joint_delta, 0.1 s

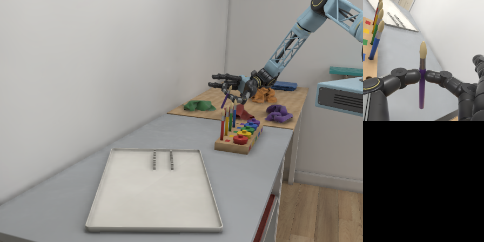R joints 34 66 23 89 53 73 -88, 750 36 148, 3 97 -22, 85 9 52, 5, tips 0 -17 158, 30 100 174, 0 12 160, -30 111 168. Torso joints 554. Base. Camera -543 1424 510, 73 -63 -25, -64 -76 4

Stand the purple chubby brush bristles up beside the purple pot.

R527505509556558493547495t500503499i500500500m500495498r500501499 B500500500
